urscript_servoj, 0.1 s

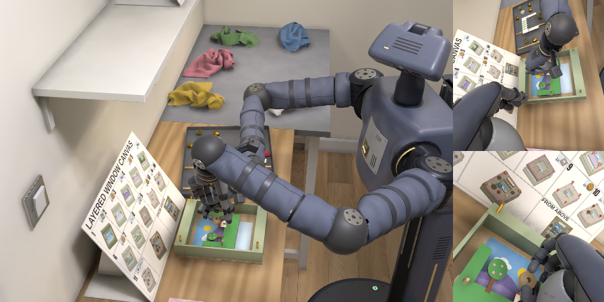R joints 80 19 -97 99 43 -89 103, 554 -36 61, 0 0 -100, 95 -32 0, 9, tips 18 29 106, 18 63 108, 6 44 67, -10 41 59, -21 41 53. L joints 101 36 -78 71 113 -96 -35, 561 187 311, -17 20 -97, -19 95 23, 96, tips 15 12 123, 21 -106 124, 4 -106 125, -13 -107 122, -28 -104 102. Torso joints 659. Base. Camera 653 1139 1165, -9 -81 -59, -99 13 -2
servoj([1.4044, 0.3391, -1.6874, 1.7299, 0.7545, -1.5571, 1.7911]) # right
rq_move(231) # right
set_thumb([0.018, 0.029, 0.106]) # right
set_index([0.018, 0.063, 0.108]) # right
set_middle([0.006, 0.044, 0.067]) # right
set_ring([-0.010, 0.041, 0.059]) # right
set_little([-0.021, 0.041, 0.053]) # right
servoj([1.7575, 0.6369, -1.3627, 1.2412, 1.9699, -1.6700, -0.6115]) # left
rq_move(0) # left
set_thumb([0.015, 0.012, 0.123]) # left
set_index([0.021, -0.106, 0.124]) # left
set_middle([0.004, -0.106, 0.125]) # left
set_ring([-0.013, -0.107, 0.122]) # left
set_little([-0.028, -0.104, 0.102]) # left
set_torso([0.659])
set_base([0.000, 0.000, 0.0000])

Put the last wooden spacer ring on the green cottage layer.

servoj([1.4014, 0.2019, -1.6879, 1.6474, 0.7623, -1.5716, 1.7983]) # right
rq_move(239) # right
set_thumb([0.018, 0.031, 0.105]) # right
set_index([0.019, 0.059, 0.107]) # right
set_middle([0.007, 0.044, 0.067]) # right
set_ring([-0.010, 0.041, 0.060]) # right
set_little([-0.021, 0.041, 0.054]) # right
servoj([1.7586, 0.6364, -1.3623, 1.2412, 1.9705, -1.6704, -0.6102]) # left
set_base([0.000, 0.000, -0.0002])
